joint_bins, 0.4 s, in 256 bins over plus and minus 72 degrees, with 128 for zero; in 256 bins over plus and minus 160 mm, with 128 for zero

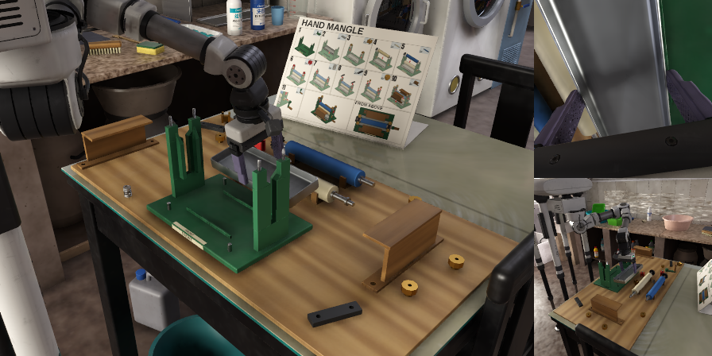R joints -62 102 102 129 98 69 22, 650 -2 100, 17 0 -98, -98 1 -17, 89. Torso joints 655. Base. Camera 9 -705 609, 59 64 -49, 73 -68 0

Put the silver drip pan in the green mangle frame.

129 126 132 128 132 127 127 184 128 128 128 128
